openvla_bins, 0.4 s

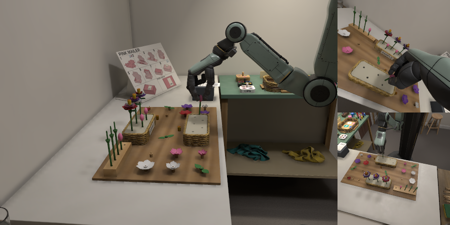R 123 -63 1127, 4 94 33, -98 -3 20, 7, tips 19 42 149, 31 68 150, 8 68 150, -14 50 71. Base. Camera 1261, -4 -94 -34

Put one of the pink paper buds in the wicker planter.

134 131 133 129 130 129 0 128 128 128 128 128 128 128 128 128 128 128 128 128 128 128
